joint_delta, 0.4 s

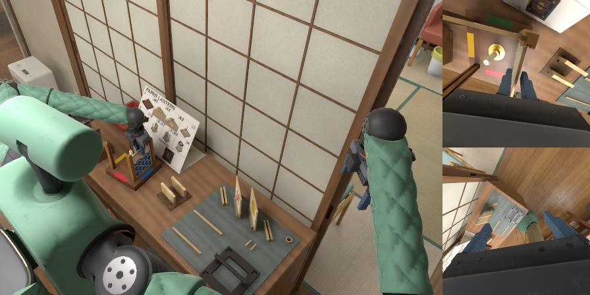R joints 112 74 -84 111 -74 112 -97, 619 -480 680, 0 0 -100, -67 -75 0, 110. L joints 49 78 -72 123 70 -76 57, 553 438 184, 0 0 -100, 17 -99 0, 19. Torso joints 849. Camera -52 -600 1392, 53 46 -71, 69 -73 4

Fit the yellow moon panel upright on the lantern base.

L517495518517518467528503
